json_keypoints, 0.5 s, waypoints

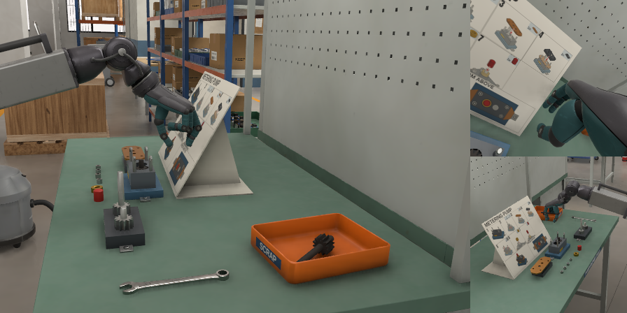R 752 275 143, 6 6 -100, 99 11 7, 30, tips 15 25 122, 24 70 123, 6 70 123, -8 31 79, -18 32 70. Base. Camera 848 -760 388, 3 96 -26, 100 -2 3
{"arm": {"points": [744.1, 268.0, 263.1, 726.7, 272.0, 141.8, 776.6, 277.4, 145.2], "thumb": [15.0, 24.8, 122.0], "index": [24.2, 70.2, 123.1], "middle": [6.4, 69.9, 122.8], "ring": [-8.4, 31.3, 78.6], "little": [-18.1, 32.3, 70.4]}, "base": [0.0, 0.0, 0.000]}

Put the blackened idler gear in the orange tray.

{"arm": {"points": [666.3, 320.4, 248.5, 643.6, 315.6, 128.1, 691.9, 327.9, 128.8], "thumb": [15.0, 24.7, 122.0], "middle": [6.3, 70.6, 123.4], "ring": [-8.4, 31.2, 78.2], "little": [-17.8, 32.7, 71.1]}, "base": [0.0, 0.1, 0.001]}
